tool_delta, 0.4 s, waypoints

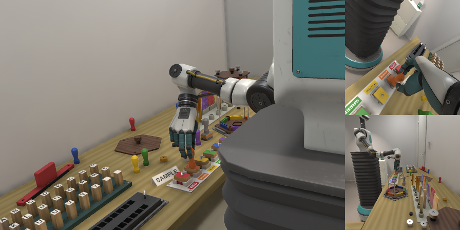R 9 461 1008, -1 100 0, -33 0 -95, 32, tips 15 23 124, 23 71 125, 6 70 125, -10 40 66, -21 39 60. Base. Camera 546, -3 32 95, 99 10 0

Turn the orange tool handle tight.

R502500499500501499501t500499500i500501500m500500500r500500500l500500500 B500500500
